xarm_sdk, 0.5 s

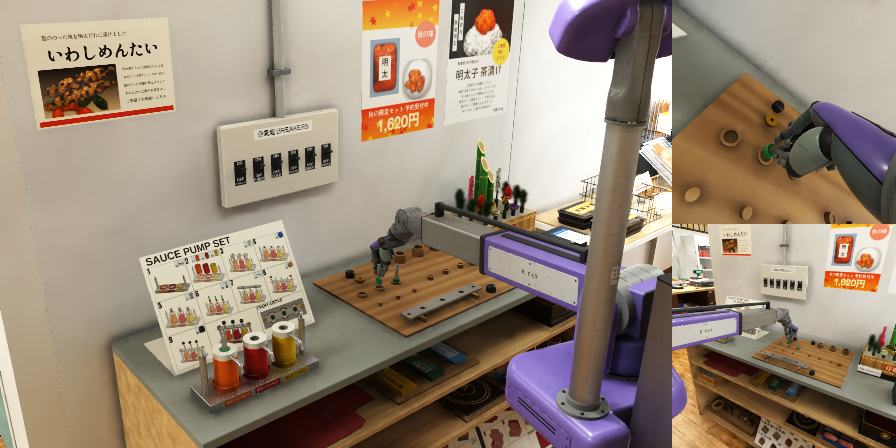R 843 132 70, 0 0 -100, 98 17 0, 0, tips 15 41 121, 23 61 123, 6 49 121, -8 29 66, -17 31 57. Base. Camera -790 948 925, 86 -35 -36, -38 -92 0
arm.set_servo_cartesian([843.4, 132.1, 70.3, -179.9, 0.2, 100.0])
arm.set_gripper_position(0)
arm.move_thumb(14.5, 41.1, 121.4)
arm.move_index(23.4, 60.8, 122.5)
arm.move_middle(6.2, 48.7, 120.8)
arm.move_ring(-8.3, 28.6, 66.0)
arm.move_little(-16.9, 31.2, 56.7)
base.move(0.0, 0.0, 0.0)

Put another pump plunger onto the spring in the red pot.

arm.set_servo_cartesian([792.9, 210.2, 130.1, -180.0, 0.2, 107.1])
arm.move_thumb(18.4, 58.5, 114.0)
arm.move_index(21.5, 49.4, 119.7)
arm.move_middle(5.6, 44.0, 118.3)
arm.move_ring(-8.4, 28.6, 64.0)
arm.move_little(-16.5, 30.9, 57.5)
